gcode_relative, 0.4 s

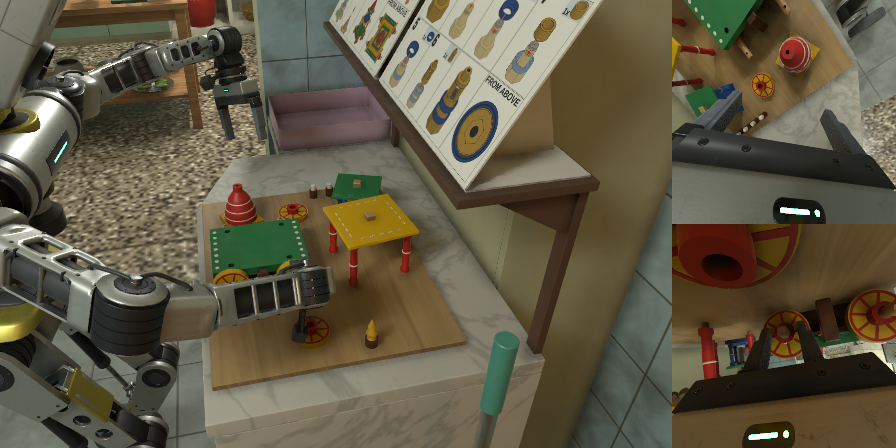R 506 -87 57, -8 78 -62, -99 -10 0, 36. L 416 276 203, 13 -29 -95, -65 70 -30, 110. Base. Camera 491 -916 775, 9 81 -58, 99 -12 -1

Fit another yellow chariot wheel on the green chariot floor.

T2 G91 G1 X33.8 Y-43.0 Z-19.4 A10.5 B-2.5 C-1.5 S110.0
